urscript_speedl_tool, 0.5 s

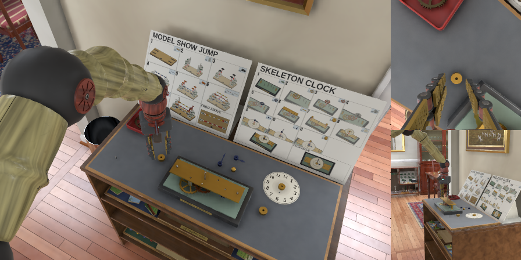R -110 824 594, 0 100 0, 98 0 21, 39. Base. Camera 895, 1 77 64, 100 -1 0

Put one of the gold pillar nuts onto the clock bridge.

speedl(in_tool([0.001, 0.000, 0.012, -0.01, 0.00, -0.05]), a=5)
rq_move(180)
set_base([0.000, 0.000, 0.000])
